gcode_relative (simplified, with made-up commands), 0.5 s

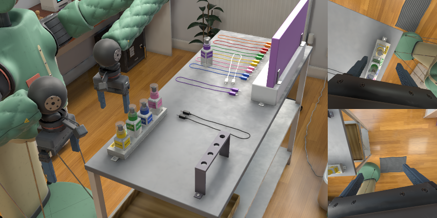R 523 -444 286, 0 0 -100, 0 -100 0, 110. L 486 -70 201, 0 0 -100, -100 5 -1, 81. Base. Camera 1051 -1091 998, -29 76 -58, 95 32 -4

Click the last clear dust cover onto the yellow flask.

T1 G91 G1 X-0.3 Y-0.1 Z0.1
T2 G91 G1 X-53.2 Y-0.3 Z49.4 A0.0 B0.0 C0.0 S89.8
